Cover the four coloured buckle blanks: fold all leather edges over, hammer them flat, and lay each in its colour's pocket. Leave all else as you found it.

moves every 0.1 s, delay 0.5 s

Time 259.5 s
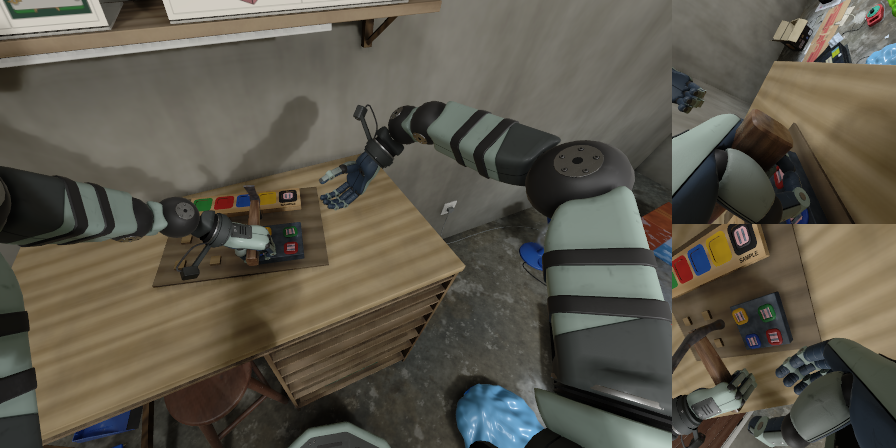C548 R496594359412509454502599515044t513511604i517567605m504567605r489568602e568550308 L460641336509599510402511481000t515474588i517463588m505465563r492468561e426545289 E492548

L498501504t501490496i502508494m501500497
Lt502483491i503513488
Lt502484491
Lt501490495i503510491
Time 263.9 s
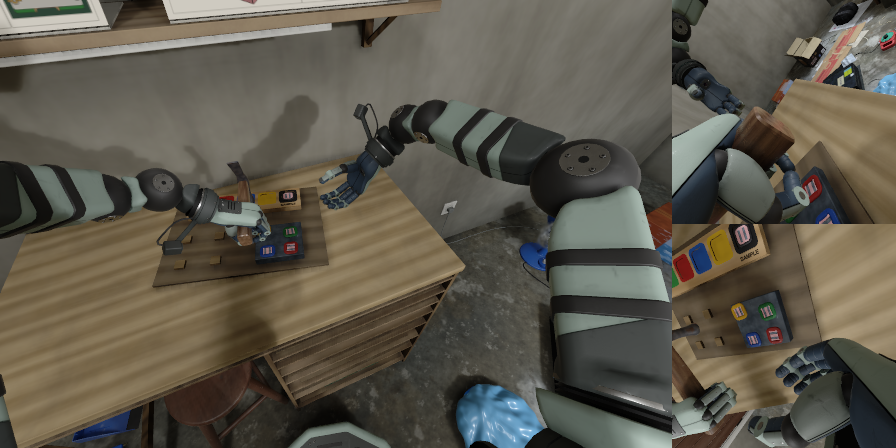C548 R496593359412509454502599516044t513511604i517567605m504567605r489568602e567550309 L460613339518598504404519480000t515473589i517463588m506466563r492468561e420531280 E492548

L503508487506505504500
L503538486506505504500
L501584492
L499607497
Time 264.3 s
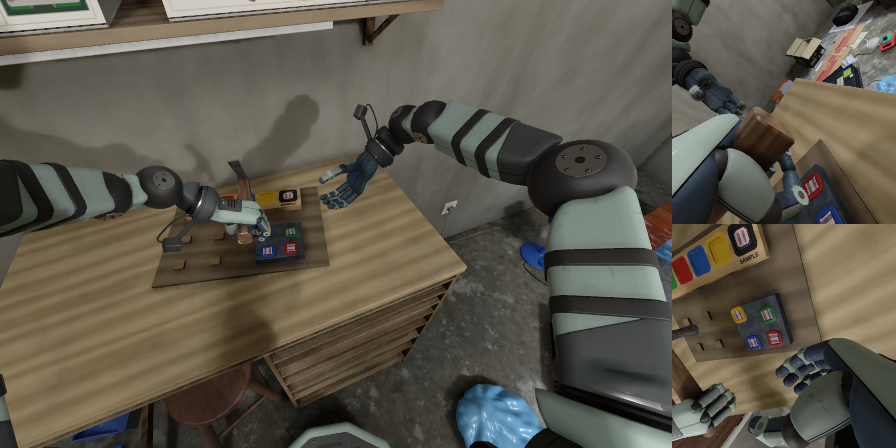C548 R496594358412509454502599515044t513511604i517567605m504567605r489568602e568550308 L461613338519598503404519480000t515472589i517463589m505466563r492468561e420531278 E492548

L499535499501500501500
L500433499
L499395497499500500500t500501500
L494428498496500499500t500499499i500503498
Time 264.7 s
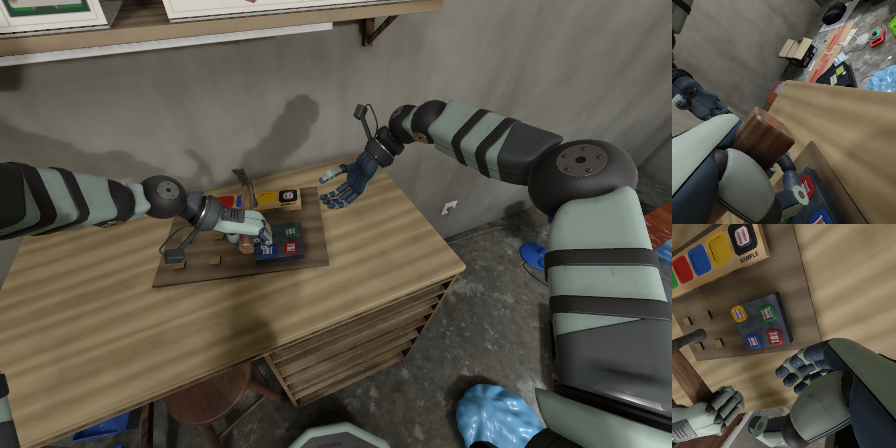C548 R496593358412509454502599516044t513511604i517567605m504567605r489568602e568550308 L461625334515599508402516487000t515472589i517463589m505466563r492468561e423538285 E492548

L490491503494500499500t500498499
L492563507
L496609505498500500500t500499499
L499553500m500500497
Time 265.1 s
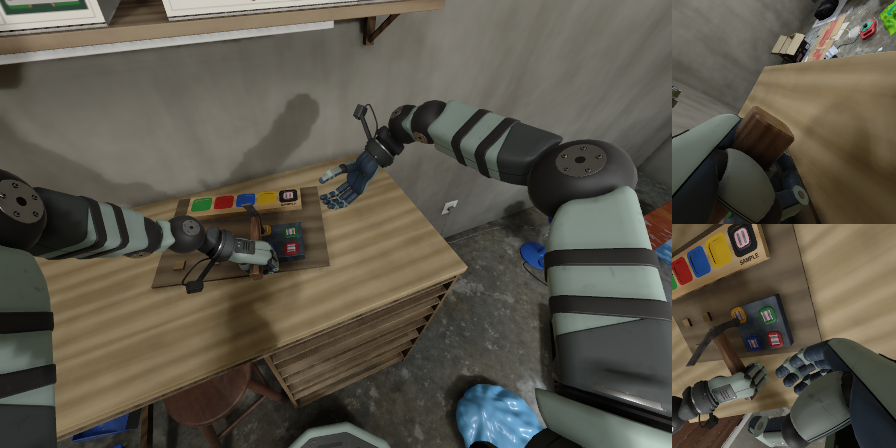C549 R496594358412509453502599515044t513511604i517567605m504567605r489568602e569549307 L462626334515599509402516487000t515472589i517463589m505465563r492467560e424531279 E492548

L501450497t500499499e497468482
L504394495t500501500i500501499
L513424497t500499499i500503497
L518484502i500502498
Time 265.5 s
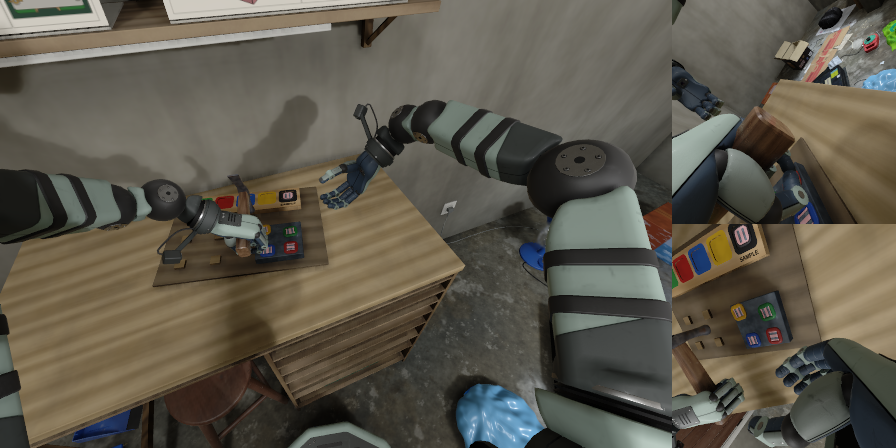C548 R496594359412509454502599515044t513511604i517567605m504567605r489568602e568550309 L458633336516599502402516486000t515472589i517463589m505465563r492467560e421546289 E492548

L512560506
L504610506i500503498
L499565500
L500458497
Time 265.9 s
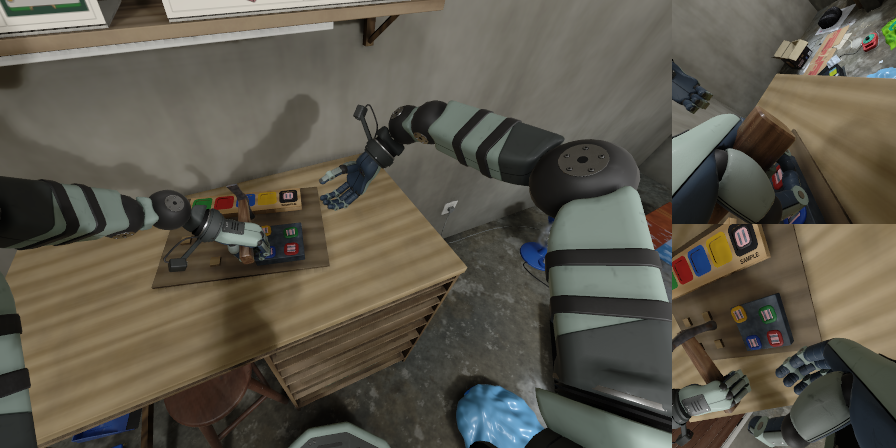C548 R496594358412509453502599516044t513511604i517567605m504567605r489568602e568550308 L459616335516599503402516486000t514473589i517463589m505465563r492467560e421531279 E492548

L499395496t500501500i500501499
L494420501501500500500t500499500i500502498r500499495
L488483509499500500500t500499500
L489558513498500500500
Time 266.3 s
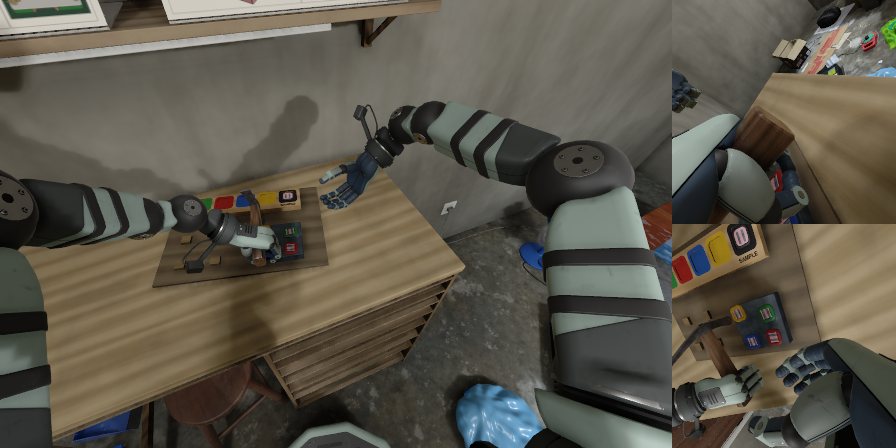C549 R496594358412509454502599515044t513511604i517567605m504567605r489568602e568550307 L464643336516599500402515486000t514472588i517463588m505466563r492467559e424548290 E492548

L495610508
L500565500
L501458496
L501395494t500500499i500502499
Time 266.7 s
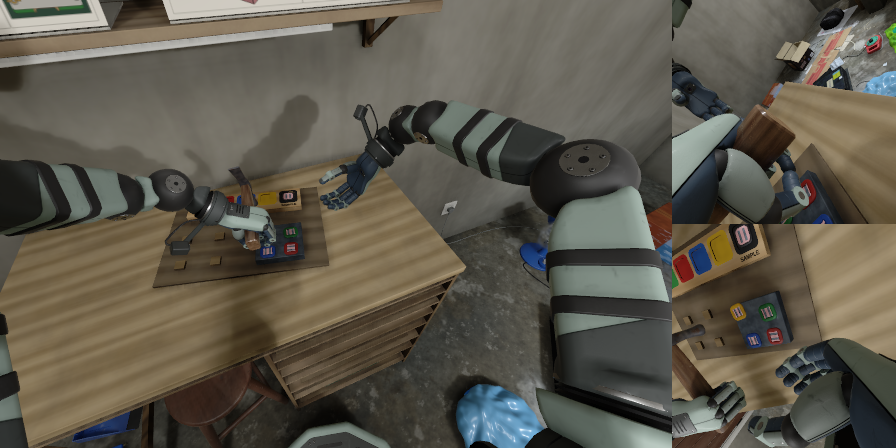C548 R496593359412509454502599516044t513511604i517567605m504567605r489568602e567550310 L461614339515599502402515486000t514473589i517463588m505465563r492467560e421534283 E492548

L502421494t500499499i500503498
L501472497
Li501503497
Lt501498499i501504497
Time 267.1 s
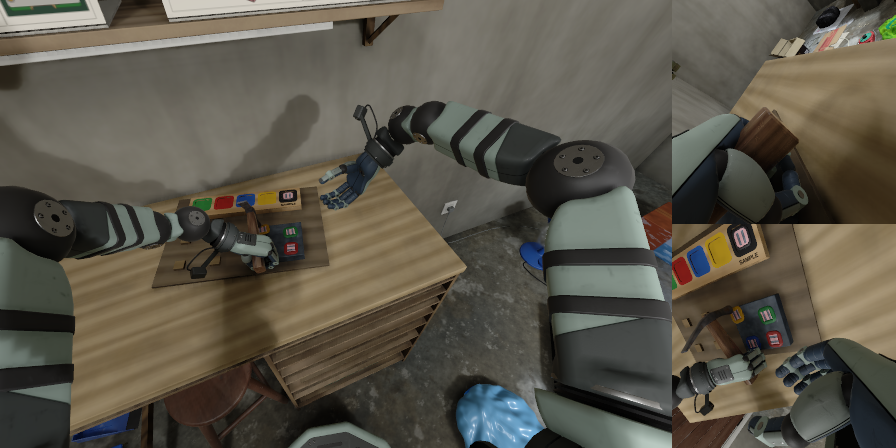C549 R496595358412509454502599515044t513511604i517567605m504567605r489568602e569550306 L460639339516599499402516485000t514472589i517463589m505465563r492467560e422544286 E492548

hold
Lt500498499i501504497
L501497495502501501500
L500502492502504504500t500499499
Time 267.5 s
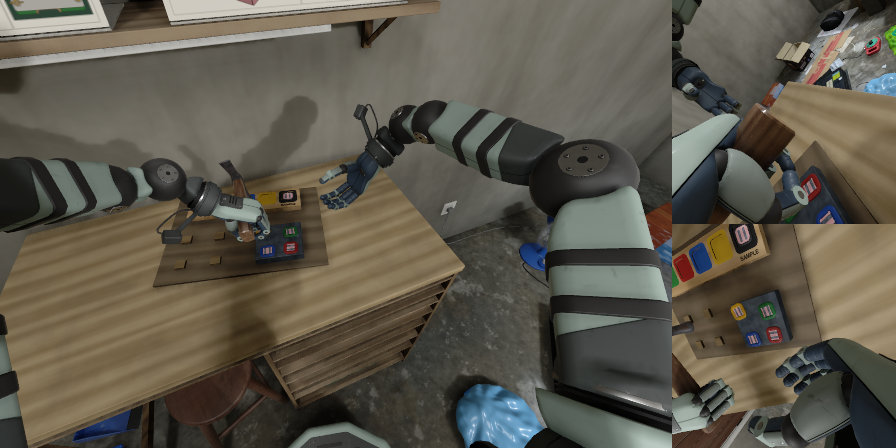C548 R496594359412509454502599515044t513511604i517567605m504567605r489568602e568550309 L460614340516599500402515485000t514472588i517463589m505465563r492467560e421534282 E492548

L500506488502507508500
L501507484503509510500
L501518485503508509500
L501563490502505506500
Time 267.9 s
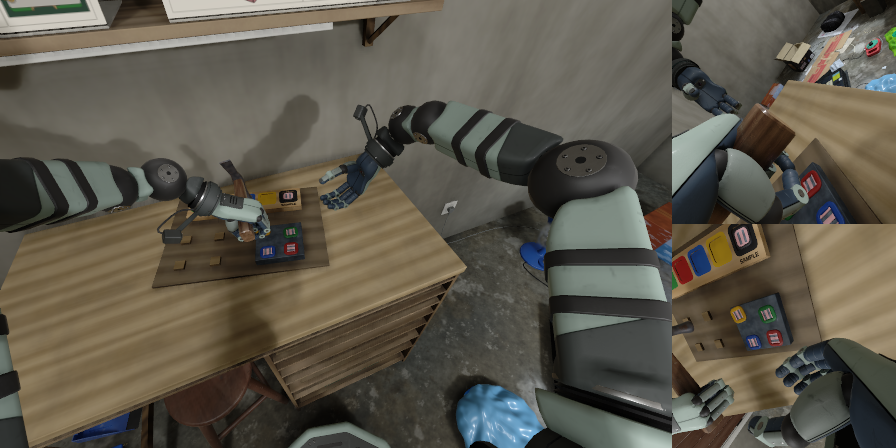C548 R496594358412509454502599516044t513511604i517567605m504567605r489568602e568550308 L460614339516599500402515486000t515472588i517463589m505465563r492467560e421534281 E492548

L500609497i501503497
L499564499
L499461500i501504497e496475484
L499395499501499500500t500501500i501502498
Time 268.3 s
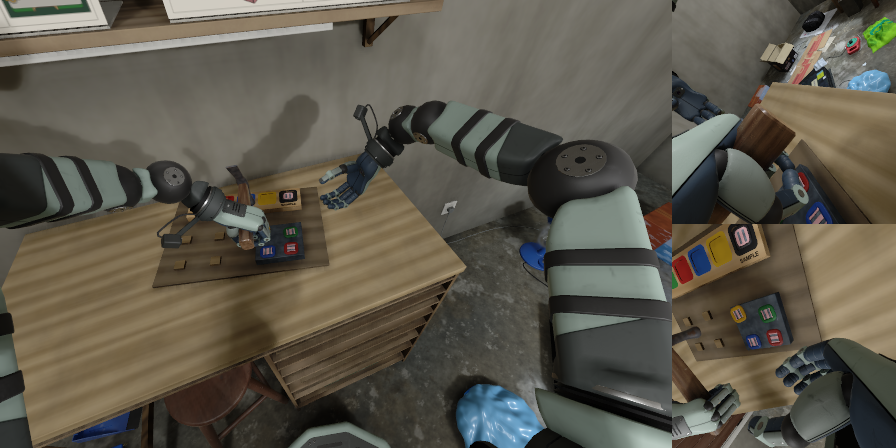C548 R496594358412509454502599515044t513511604i517567605m504567605r489568602e568550308 L460619334504600502400504497000t515472588i517463589m505465563r492467560e428530281 E492548

L496416497497500499500t500499499i501504497
L491475500493500499500t500498499
L490555506i501504497
L495610506
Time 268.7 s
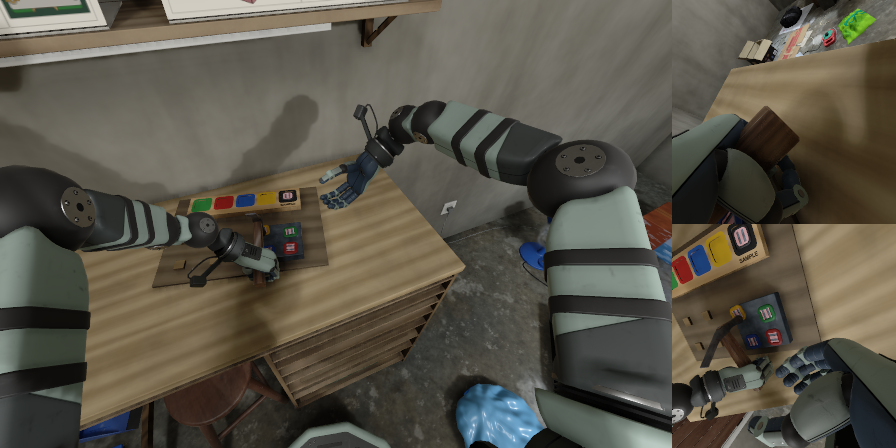C549 R496594358412509454502599515044t513511604i517567605m504567605r489568602e568550306 L460637333502600501400502499000t515472588i517463589m505465563r492466561e430539286 E492548

L499559500
L501447498
L505394496t500500499i501503497
L515429497t500498499i501505496
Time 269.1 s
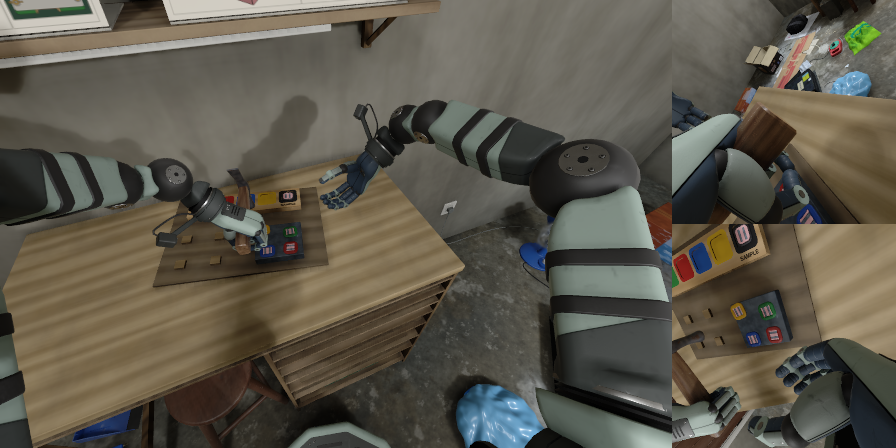C548 R496593359412509454502599516044t513511604i517567605m504567605r489568602e567550310 L457619335503600496400503498000t515472588i517463589m505465562r492466560e425537287 E492548

L517499502i501504496
L511574508t500498499i501504497
L503611506t500498499i501504496
L499536500
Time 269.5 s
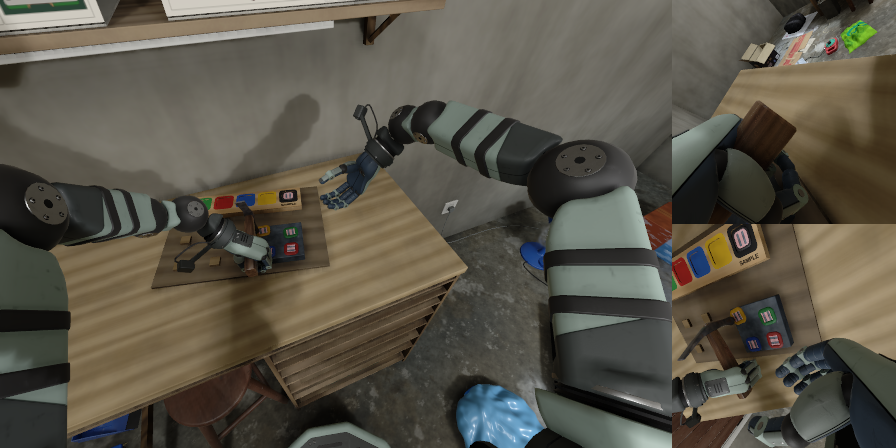C549 R496594358412509453502599515044t513511604i517567605m504567605r489568602e569549306 L457625334504600495400504498000t515472588i517463589m505465563r492466560e426533281 E492548

L499428496
L497395497501500500500t500501500i501503498
L491437503t500498499i501505496
L487514510498500500500t500499499i501504497
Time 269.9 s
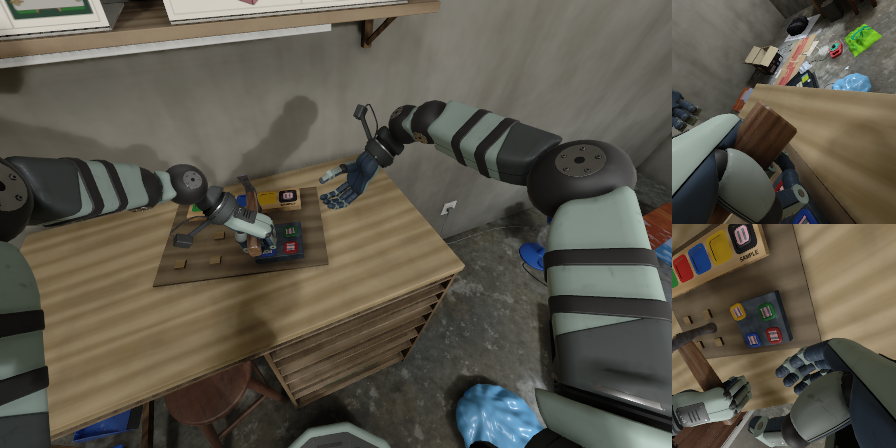C548 R496594359412509454502599515044t513511604i517567605m504567605r489568602e567550308 L462640336503600494400503498000t515471588i517462589m505465562r492466560e429547291 E492548

L490586511t500498499i501504497
L496605504
L500514499i502504496
L502411496
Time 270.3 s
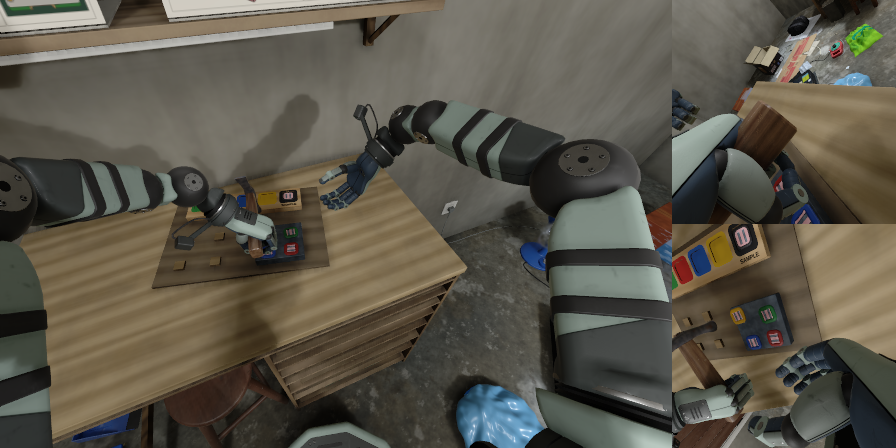C548 R496593358412509453502599516044t513511604i517567605m504567605r489568602e568550309 L461615337504600495400503499000t515472588i517463588m505465562r492466559e426533284 E492548

L502400493t500501500i501502498
L501450494t500499499i502504496
hold
L499501504
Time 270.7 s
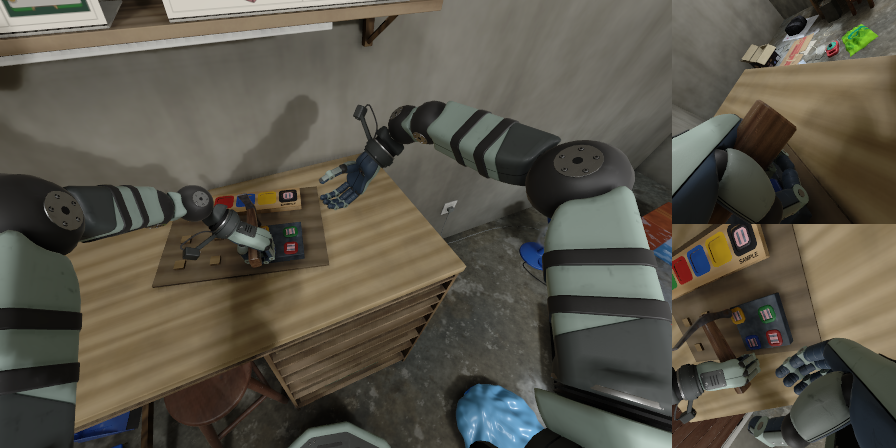C549 R496594358412509454503599515044t513511604i517567605m504567605r489568602e569550306 L458639338504600492400504498000t515471588i517462589m505465562r492466559e427549290 E492548

hold
hold
L515499491503501502500e508493499
L529502487504503502500e519489499
